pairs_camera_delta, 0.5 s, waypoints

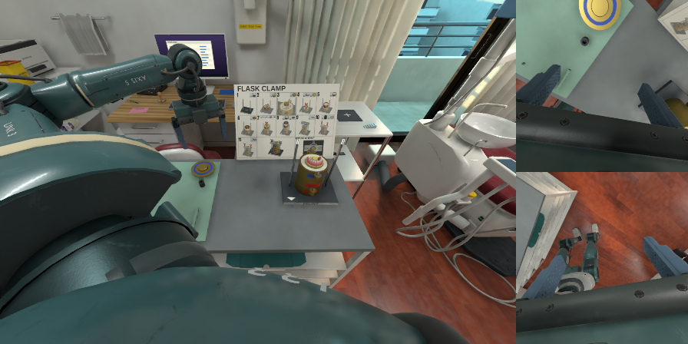R 456 63 21, 0 71 71, 74 47 -47, 110. L -162 -99 561, 1 71 71, 91 -29 29, 110. Base. Head 42 45. Camera 535, 0 -71 -71

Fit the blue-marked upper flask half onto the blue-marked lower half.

R: position x=+0 y=+0 z=+0 rotation rx=+0.0 ry=+0.0 rz=-0.1 | L: position x=-191 y=+34 z=+48 rotation rx=-0.2 ry=-11.5 rz=-11.0 | base forward=+0 left=+0 turn_left=+0.0
